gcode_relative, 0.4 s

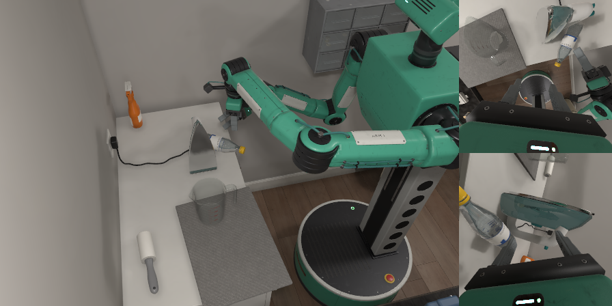R 609 -286 165, 88 29 -38, 25 41 88, 84. L 595 -128 316, -1 0 -100, -41 -91 0, 59. Camera 821 832 1237, -14 -66 -74, -98 22 -1

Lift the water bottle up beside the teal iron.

T1 G91 G1 X0.7 Y-2.2 Z-25.8 A-13.0 B15.8 C1.3 S84.0
T2 G91 G1 X0.2 Y-0.4 Z-0.1
